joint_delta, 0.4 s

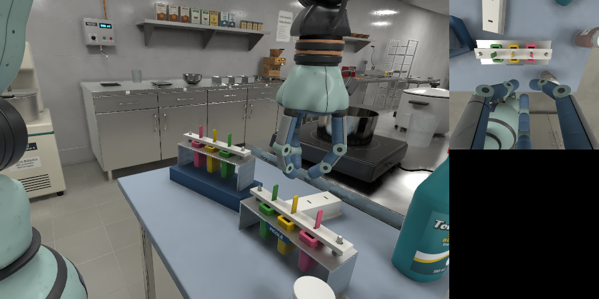R joints 55 12 105 8 59 85, 261 -360 220, 1 0 -100, -80 -59 -1, 21, tips 0 -19 147, 16 9 147, -16 9 147. Torso joints 272. Base. Camera -105 -438 380, 80 47 -36, 52 -85 4

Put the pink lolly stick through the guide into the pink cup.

done
